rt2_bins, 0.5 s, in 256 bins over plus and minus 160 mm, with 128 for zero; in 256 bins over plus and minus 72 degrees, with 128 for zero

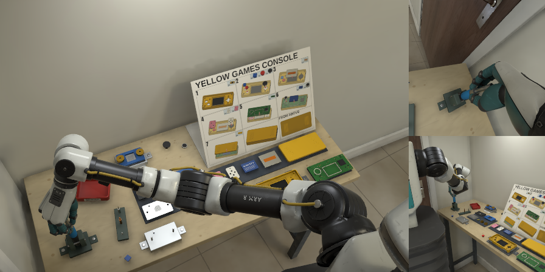R 562 -430 936, 0 0 -100, 61 79 0, 7, tips 16 36 124, 25 56 125, 6 58 125, -10 43 56, -22 41 51. Base. Camera 361 111 1993, -16 -57 -80, -97 22 4

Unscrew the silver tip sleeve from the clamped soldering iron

0 128 128 128 128 128 135 255 128 128 127 128 129 128 128 128 128 128 128 128 128 129 128 128 128 128
